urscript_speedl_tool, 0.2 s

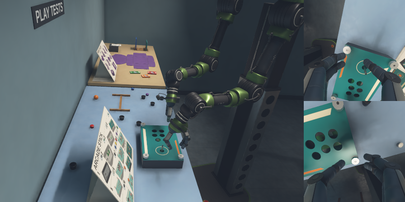R 156 686 1151, 0 100 8, 9 -8 99, 44, tips 0 -31 146, 12 30 147, -12 30 146. L 175 685 882, 7 100 2, -95 7 -29, 42, tips 0 30 146, 12 -29 147, -12 -29 147. Base. Camera 820, 4 46 89, 100 -8 0

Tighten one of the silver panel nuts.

speedl(in_tool([0.013, -0.004, 0.007, 0.00, -0.01, 0.00]), a=5) # right
rq_move(166) # right
set_thumb([0.000, 0.000, 0.000]) # right
set_index([0.000, 0.000, 0.000]) # right
set_middle([0.000, 0.000, 0.000]) # right
speedl(in_tool([-0.001, 0.014, 0.006, 0.00, 0.00, 0.00]), a=5) # left
rq_move(170) # left
set_thumb([0.000, 0.000, 0.000]) # left
set_index([0.000, 0.000, 0.000]) # left
set_middle([0.000, 0.000, 0.000]) # left
set_base([0.198, -0.051, 0.00])
